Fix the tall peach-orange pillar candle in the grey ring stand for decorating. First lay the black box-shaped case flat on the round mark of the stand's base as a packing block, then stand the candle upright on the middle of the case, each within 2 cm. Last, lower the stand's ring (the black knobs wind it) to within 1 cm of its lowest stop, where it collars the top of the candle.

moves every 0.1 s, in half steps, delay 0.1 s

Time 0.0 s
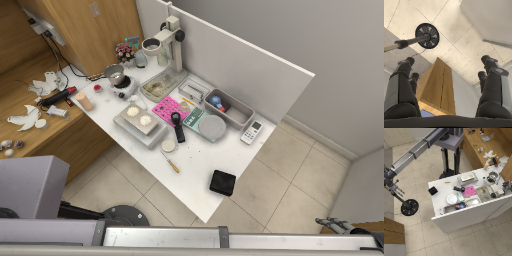C560 R603667241500600500493500600126t518426647i518574647m482574647r482426647e578605242

hold
R494500506498510498500t500505500i500495500m500495500r500505500
R484500514496524494500
R470498524494542490500t500502500i500499500m500499500r500501500
R458498530494558484500t500509502i500486503m500486503r500514503
R452496536494570480500t500501500i500499500m500499500r500501500
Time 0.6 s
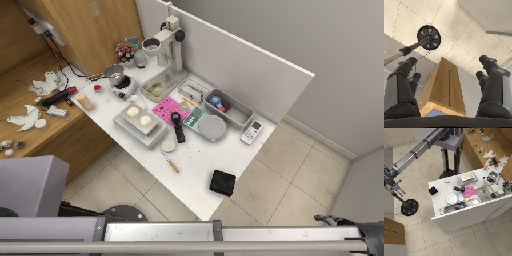C560 R599667245505600496515503599123t518431647i518570647m482570647r482430647e573605246

R446494542496576476500t500506501i500489502m500489502r500511502
R444492546498580472500t500496499i500506498m500506498r500494498
R442490546502580472500
R442488548506582468500
R440486550508580466500
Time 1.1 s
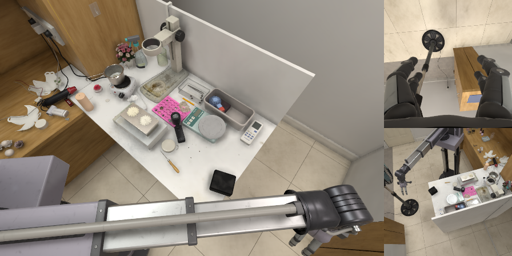C560 R585665255521597486574493567119t518432647i518567647m482567647r482433647e550605260

R438484548512578464500
R440482548516576462500
R440480550520574462500
R440480550522572460500
R438478550526572458500
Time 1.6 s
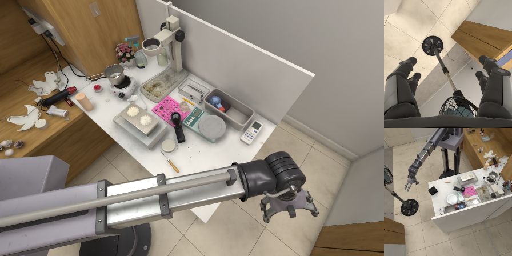C560 R570660268540589477592460503121t518431647i518568647m482568647r482432647e523605276

R436476552530570456500
R434472554534568456500
R436472554536564456500
R436470556540562454500
R436470556542558454500
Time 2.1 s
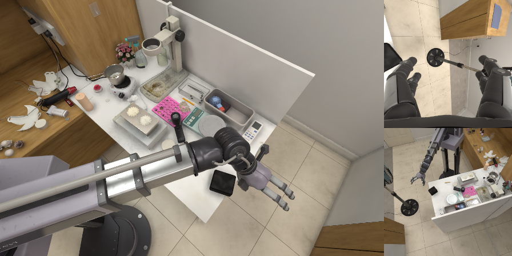C560 R553653281557577472553439441121t518431647i518568647m482568647r482432647e497605289

R434470554546554454500
R434468554550552454500
R436468554550548454500
R438468554552544456500
R444470548548538462500
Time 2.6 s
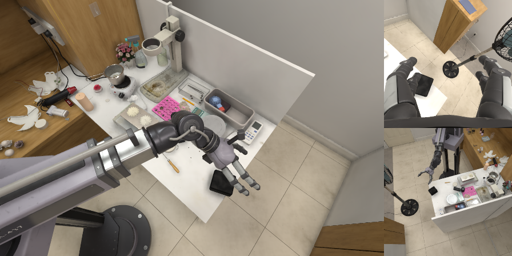C560 R537644296573563472495463407121t518431647i518568647m482568647r482432647e473605300

R454474538542530468500
R466480530534522474500
R474486522526514482500
R484492514516508488500
R494494506
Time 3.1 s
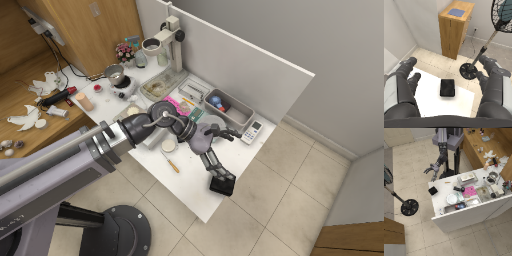C560 R527638304580553474470498405121t518431647i518568647m482568647r482432647e458606305

R500500502502502500500
hold
hold
R500504498
R500510500e498510498
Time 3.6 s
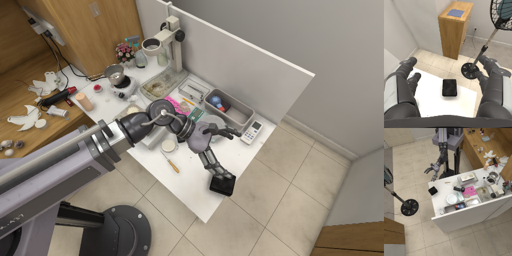C560 R526638304580553474469500405121t518431647i518568647m482568647r482432647e457605306

R500520500e498520500
R500530500e498530500
R500540500e500540498
R500548500e500544498
R500556500e502546498
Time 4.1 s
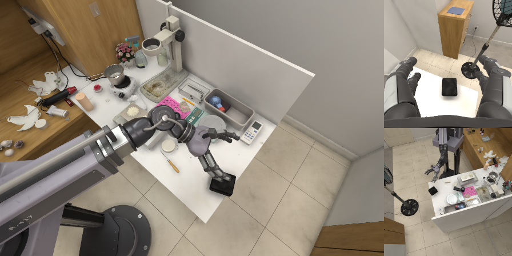C560 R526645304580553474469500405121t518431647i518568647m482568647r482432647e457611306

R500558500e504546498
R500556500e502546498
R500552500e500546500
R500552500e500546498
R500552500e500546498
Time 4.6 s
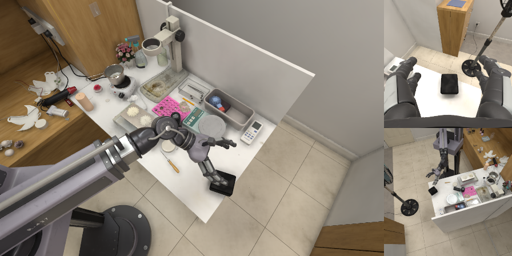C560 R526659304580555474469500405121t518431647i518568647m482568647r482432647e457624306

R500552500e500546498
R500552500e500546498
R500550500e500546500
R500550500e500546500
R500552500e500546498
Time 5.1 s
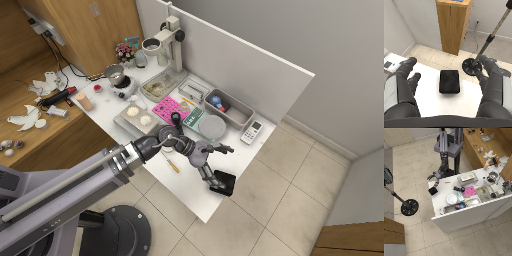C560 R526671304580554474469500405121t518431647i518568647m482568647r482432647e457636306

R500552500e500546498
R500554500e500546498
R500554500e500546498
R500552500e500546498
R500552500e500546498
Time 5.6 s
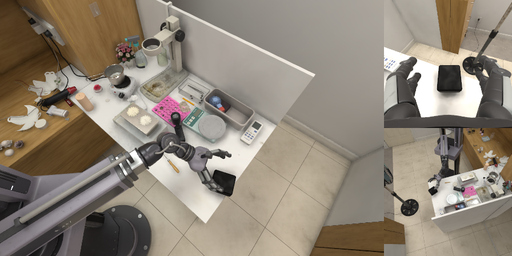C560 R526684304580555474469500405121t518431647i518568647m482568647r482432647e457649306

R500550500e498546500
R500550500e498546500
R500546500e498546500
R500538500e496546500
R500530500e496534500
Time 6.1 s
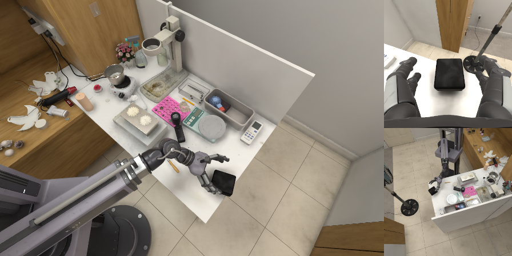C560 R526696304580554474469500405121t518431647i518568647m482568647r482432647e457661306

R500516500e498518500
hold
hold
R504510498502500506500t500501500i500499500m500499500r500501500
R508522494504500512500t500505500i500495500m500495500r500505500
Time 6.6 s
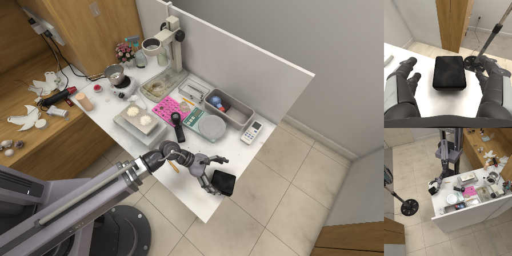C560 R526699304580553474469500405121t518431647i518568647m482568647r482432647e457666306

R512534492506502520500
R514540492506502524500t500504500i500496500m500496500r500504500
R514540494508502524500i500497500m500497500r500503500
R512536494508500522500t500502500
R508530496506500518500t500499500m500499500
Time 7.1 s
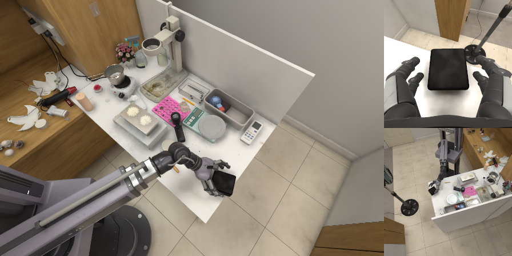C560 R529708303569568476468500405109t518437647i518562647m482562647r482438647e465666304

R508524498506500516500t500506501i500488501m500488501r500512501
R506518500506498512500t500501500i500499500m500499500r500501500
R504512500504498508500t500506500i500493501m500493501r500507501
R502508500502500504500t500498499i500506499m500506499r500494499
hold
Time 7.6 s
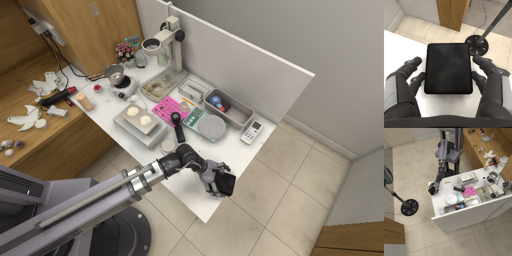C560 R531713302561577480469500405097t518442647i518555648m482556648r482445648e471666302

Ri500505499m500505499r500495499
hold
Rt500506500i500498500m500498500r500502500
Rt500508500i500495500m500495500r500505500
Rt500505500
Ri500495500m500495500r500505500
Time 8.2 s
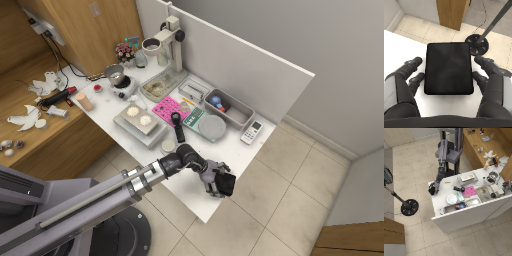C560 R531713302561577480468500405098t518444647i518558647m482559647r482442647e472666302

Ri500495500m500495500r500505500
Rt500501500i500495500m500495500r500505500
Rt500502500i500495500m500495500r500505500
Rt500503500i500495500m500495500r500505500
Rt500504500i500499500m500495500r500501500
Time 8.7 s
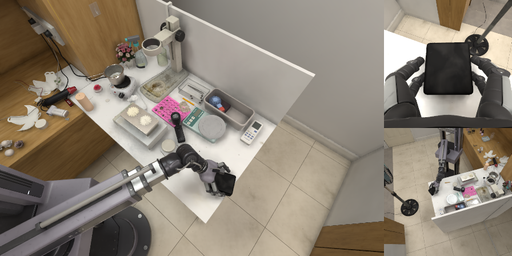C560 R531713302561577480468500405089t518446647i518552647m482551647r482449647e472666302

Rt500504500m500501500
Rt500499500i500499500m500499500
Rt500508500i500485500m500485500r500515500
Rt500518499i500471497m500470497r500529497
Rt500526498i500462494m500462494r500539494
Ri500464494
Rt500525497m500464494
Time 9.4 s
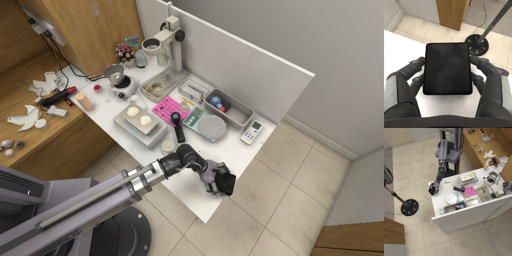C560 R531713302561577480468500405082t518450647i518548647m482548647r482450646e472666302

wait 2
R500494500
R500482500e500482500
R500466498e500466500
R500458498e500458500
R500462500e500462500
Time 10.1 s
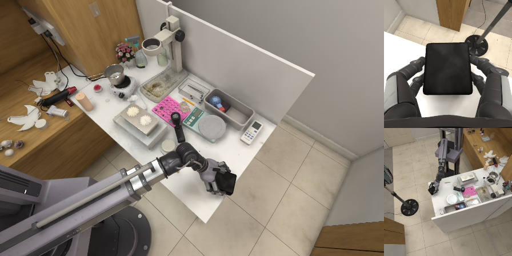C560 R531709302561577480468500405081t518451647i518548647m482548647r482450647e472663302

R500476502e500476500
hold
hold
R498500502500498498500
R494486516498494490500
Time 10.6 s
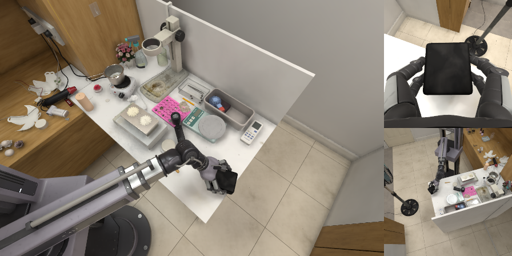C560 R531705302561577480468500405081t518451647i518548647m482548647r482450647e472657302

R486470534494486480500
R474456560492478470500
R464446580492472466500
R452446598494468466500
R446454608496466472500
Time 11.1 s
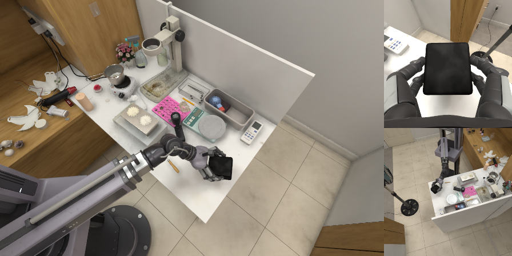C560 R525695316579561488485500401081t518451647i518548647m482548647r482450647e459657308

R440464614496466478500
R440474616498468484500
R440482620498468490500
R442488620500466492500
R442490620500466494500
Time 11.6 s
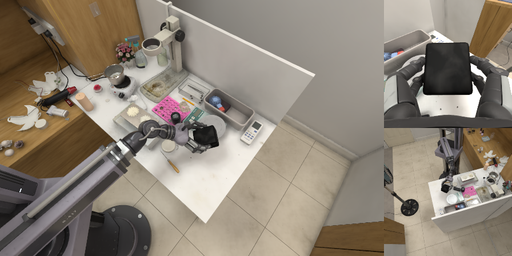C560 R510687347587548512514498401081t518451647i518548647m482548647r482450647e441657320

R444492618502466496500
R444492618502466496500
R442492618502464496500
R438492620504464496500
R436494618504464498500
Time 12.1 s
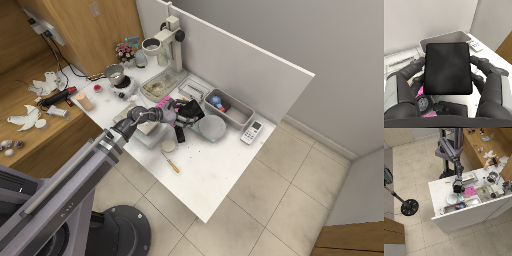C560 R494684378582544538543498410081t518451647i518548647m482548647r482450647e431657333

R432496616504466500500
R430498610502468500500
R424506608500472502500
R420514604496476506500
R414524598492478512500
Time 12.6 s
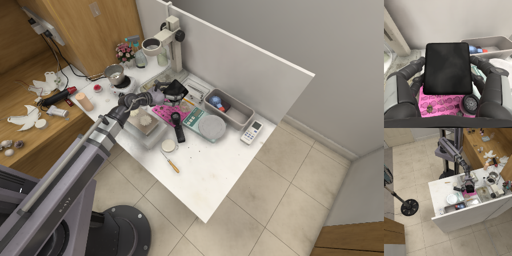C560 R474684408568543559566499425081t518451647i518548647m482548647r482450647e423657347

R412534590488482516500
R408546584482486520500
R414552574478488522500
R426552564476490522500
R444548556478494520500
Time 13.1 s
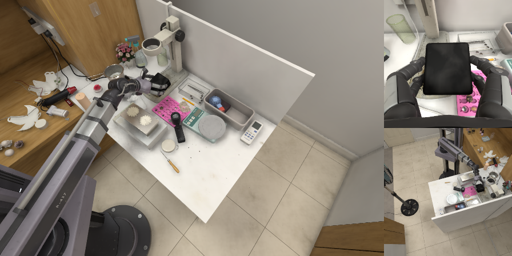C560 R451695430552562560576499435081t518451647i518548647m482548647r482450647e412657368

R470540552480496518500
R492532550484496514500
R510522540488496510500
R516514530494498508500
R516508522496500504500
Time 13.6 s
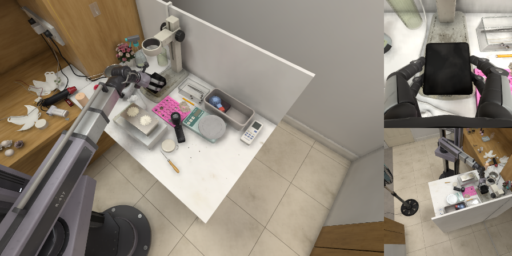C560 R446704442541576551578499438081t518451647i518548647m482548647r482450647e413657386

R512504516498500502500
R506502508
hold
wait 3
R500502500
R500504500
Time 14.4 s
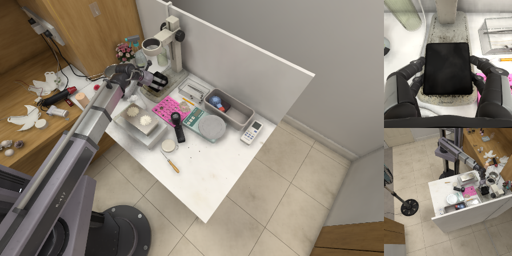C560 R448705445540577550578500438081t518451647i518548647m482548647r482450647e416657390

R500506500
R500506500
R500508500
R500508500
R500510500
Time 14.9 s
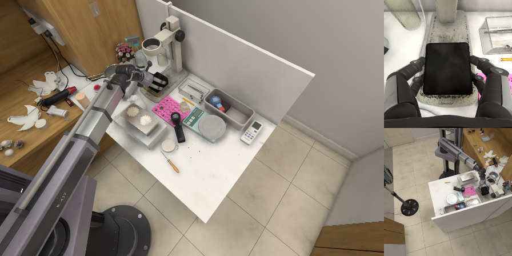C560 R448706445540577550578500438081t518451647i518548647m482548647r482450647e416659390

R500510500
R500500500
R500498500
hold
hold
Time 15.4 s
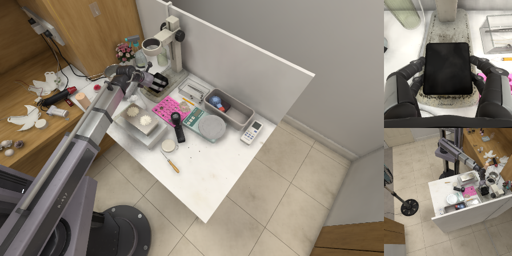C560 R448707445540577550578500438081t519451647i518548647m482548647r482450646e416660390

hold
Rt500523498i500465495m500465495r500536495
Rt500511500i500483499m500483499r500518499
Rt500499500i500500501m500500501r500500501
Ri500501500m500501500r500499500
Rt500499500i500501500m500501500r500499500
R500500500t500499500i500501500m500501500r500499500
Rt500497500i500503500m500503500r500497500
Rt500491500i500509500m500509500r500491500
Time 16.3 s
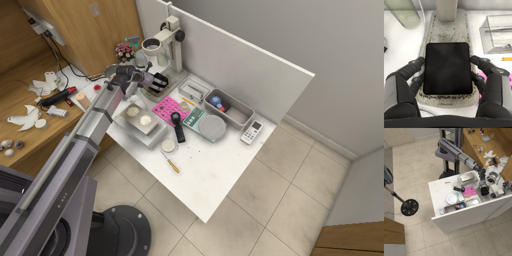C560 R448707445540577550578500438087t518448647i518551647m482551647r482448647e416660390

Rt500490500i500510500m500510500r500490500
Rt500494500r500494500
hold
hold
hold
hold
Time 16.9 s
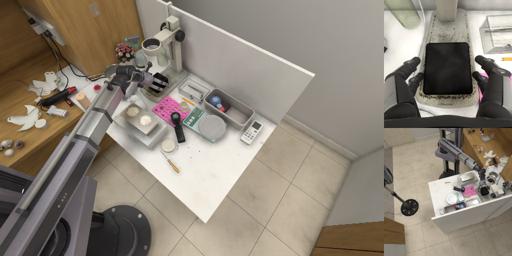C560 R448707445540577550578500438107t518438647i518561647m482561647r482439647e416660390

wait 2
R498498498
R498498498502500498500
R498496496
R492492490504500496500
R484484480508500492500
R468472462516496488500
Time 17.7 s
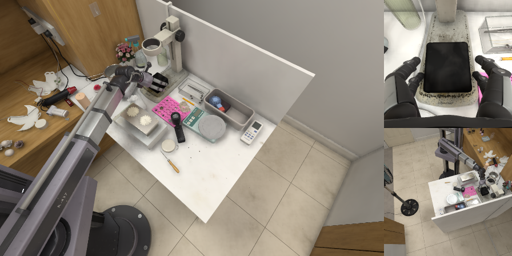C560 R447706444541575551578500438107t518438647i518561647m482561647r482439647e415660389

R454458444524488484500
R446452432528476484500
R446452432528462486500
R456458440524456490500
R470462450520460490500
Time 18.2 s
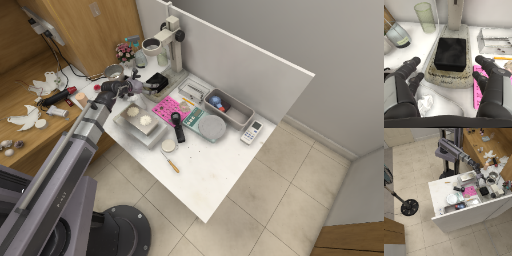C560 R436696431539559571587501451107t518438647i518561647m482561647r482439647e406660363

R478468458518464492500
R478472462514468492500
R468480468510468494500
R454488474508464496500
R430492478506456500500
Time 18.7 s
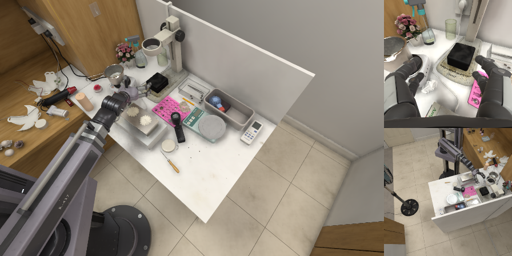C560 R428687420517545588598500481107t518438647i518561647m482561647r482439647e409660343

R406494480504446506500
R388490478504440510500
R382486478504438510500
R378480472506438512500
R382476468508442512500
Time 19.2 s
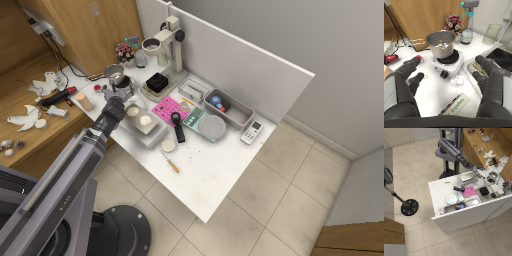C560 R403685414473541587596504527107t518438647i518561647m482561647r482439647e410660337

R384472466510444510500
R388472468512450506500
R400472474514458504500
R414474482514466502500
R434480490512476500500
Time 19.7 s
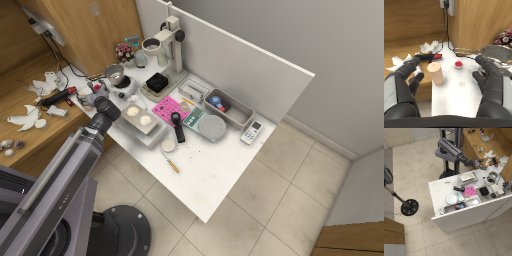C560 R375679405437531571576506565107t518438647i518561647m482561647r482439647e405660338

R448484496510482500500
R470490498506490500500
R488496500
hold
hold
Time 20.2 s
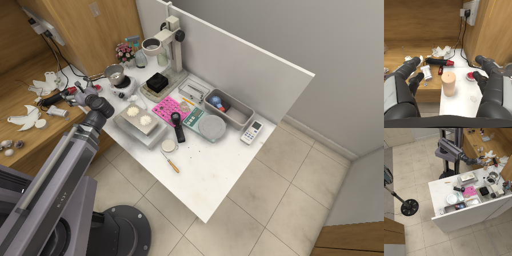C560 R361675403426524562564500577107t518438647i518561647m482561647r482439647e400660341

hold
R500504500
R500516500e500518500
R500534500e500534500
R500550500e500546502
R500560500e500548502
R500556500e500546502
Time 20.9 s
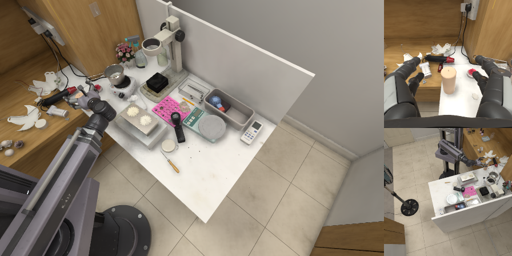C560 R361682403426525562564500577107t518438647i518561647m482561647r482439647e400665341

R500552500e500546502
R500550500e500546502
R500550500e500546502
R500544500e500544500
R500534500e502542500
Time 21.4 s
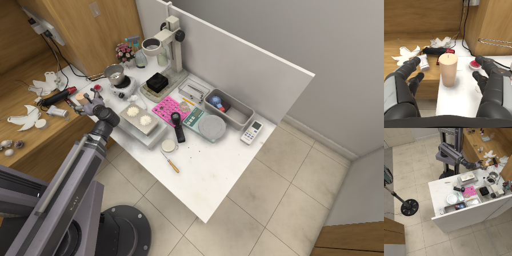C560 R361695403426526562564500577107t518438647i518561647m482561647r482439647e400678341

Re502524500
hold
R500498500
hold
hold
R494504506t500507500i500496500m500496500r500504500
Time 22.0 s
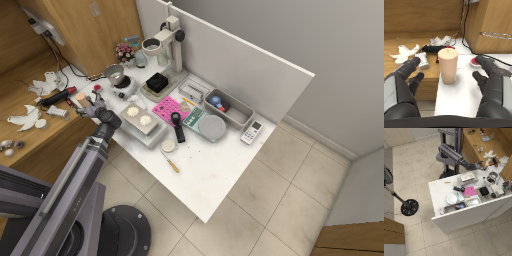C560 R361698403426524562564500577107t518438647i518561647m482561647r482439647e400683341

R488508510500498498500t500512500i500490500m500491500r500510500
R482510516498498496500t500512500i500489500m500489500r500511500
R480510518496500496500i500489500m500489500r500511500
R478510518496500496500i500496500m500491500r500504500
R480510516496500496500t500503500i500496500m500496500r500504500
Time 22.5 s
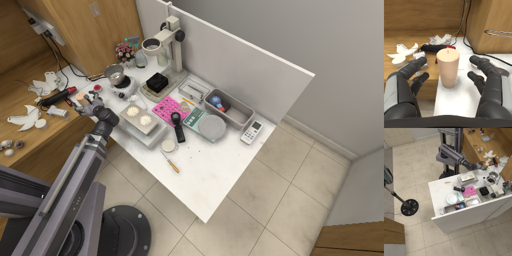C560 R357700406426527561564500577081t518452647i518549647m482549647r482451647e398684344

R484508514498500496500t500496500i500498500r500502500
R486506512498500496500t500502500i500488499m500490499r500513499
R490504508t500500499i500498500m500498500r500502500
R494502506t500502500i500498500m500498500r500502500
Rt500503500i500503500m500503500r500497500
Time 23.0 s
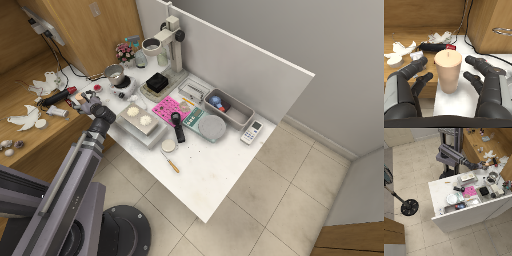C560 R354702409427530561564500577073t518453646i518542647m482542647r482458647e394684347

hold
Rm500502500
Rr500499500
Rt500503500i500497500m500497500r500503500
Rt500505500i500495500m500495500r500505500
Rt500505500i500495500m500495500r500505500
Rt500505500i500495500m500495500r500505500
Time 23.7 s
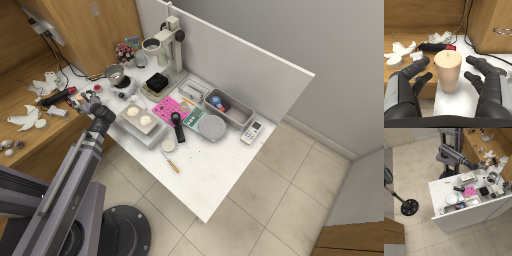C560 R354702410427530561564500577068t518458647i518542647m482541647r482459647e394684348

Rt500505500i500495500m500495500r500505500
Rt500505500i500495500m500495500r500505500
Rt500505500i500495500m500495500r500505500
Rt500505500i500495500m500495500r500505500
Rt500505500i500495500m500495500r500505500
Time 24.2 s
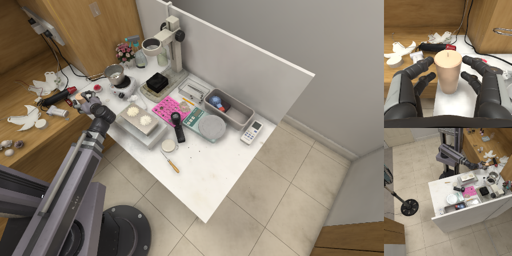C560 R354702410427530561564500577054t518465647i518535647m482535647r482465647e394684348

Rt500505500i500495500m500495500r500505500
Rt500501500i500500499m500499500r500505500
Rt500503499i500496499m500496499r500504499
Rt500507498i500490498m500491498r500508498
Rt500510497i500485497m500485496r500513496
